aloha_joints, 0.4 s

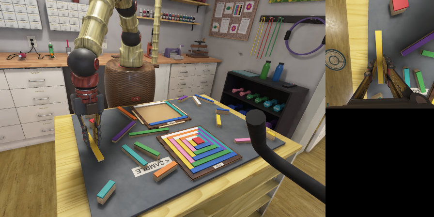R joints 22 42 25 64 0 48 -39, 699 -268 925, 1 0 -100, -29 96 0, 18. Torso joints 306. Base. Camera 1253 -233 1322, -83 34 -44, 34 94 9
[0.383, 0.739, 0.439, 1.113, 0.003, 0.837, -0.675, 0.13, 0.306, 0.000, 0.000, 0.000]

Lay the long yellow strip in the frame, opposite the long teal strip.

[0.311, 0.494, 0.570, 1.393, 0.019, 0.666, -0.573, 0.09, 0.305, 0.000, 0.000, 0.000]
